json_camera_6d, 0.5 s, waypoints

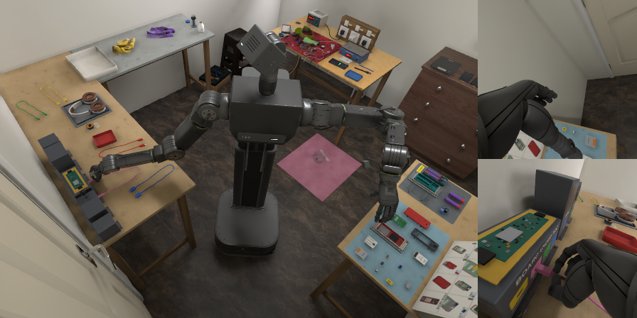R -718 104 1393, -37 78 50, -66 -60 44, 0, tips 14 32 90, 18 45 92, 6 37 59, -8 35 52, -18 33 48. L 484 173 994, -4 62 78, 6 -78 62, 81, tips 13 10 103, 18 -89 104, 3 -90 105, -11 -90 102, -24 -88 86. Base. Camera 1213, 4 -62 -79
{"right": {"position": [-0.718, 0.104, 1.393], "rotation": [-0.650, 0.172, -0.740, -0.665, -0.600, 0.445], "gripper": 0.000, "thumb": [0.014, 0.032, 0.090], "index": [0.018, 0.045, 0.092], "middle": [0.006, 0.037, 0.059], "ring": [-0.008, 0.035, 0.052], "little": [-0.018, 0.033, 0.048]}, "left": {"position": [0.484, 0.173, 0.994], "rotation": [-0.997, -0.073, 0.007, 0.062, -0.782, 0.621], "gripper": 0.081, "thumb": [0.013, 0.010, 0.103], "index": [0.018, -0.089, 0.104], "middle": [0.003, -0.090, 0.105], "ring": [-0.011, -0.090, 0.102], "little": [-0.024, -0.088, 0.086]}, "base": [0.000, 0.000, 0.000]}

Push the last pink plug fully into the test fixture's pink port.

{"right": {"position": [-0.722, 0.107, 1.390], "rotation": [-0.646, 0.167, -0.745, -0.666, -0.602, 0.442], "gripper": 0.000, "thumb": [0.015, 0.037, 0.087], "index": [0.017, 0.040, 0.088], "middle": [0.006, 0.037, 0.059], "ring": [-0.008, 0.035, 0.052], "little": [-0.018, 0.033, 0.048]}, "left": {"position": [0.482, 0.173, 0.994], "rotation": [-0.997, -0.073, 0.008, 0.062, -0.784, 0.617], "gripper": 0.081, "thumb": [0.013, 0.010, 0.103], "index": [0.018, -0.089, 0.104], "middle": [0.003, -0.090, 0.105], "ring": [-0.011, -0.090, 0.102], "little": [-0.024, -0.088, 0.086]}, "base": [0.000, 0.000, 0.002]}
